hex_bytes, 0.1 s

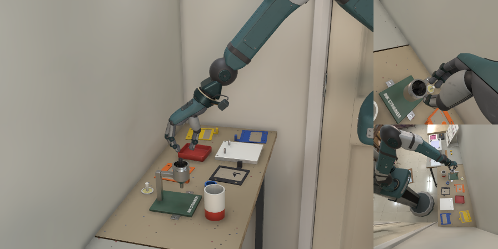R -27 555 1164, 0 100 0, -100 0 -2, 25, tips 16 27 124, 24 66 125, 6 68 125. Camera 743, -1 39 92, 100 4 0

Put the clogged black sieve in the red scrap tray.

82782B8758078047EEBBB7F4810803800800800800800800
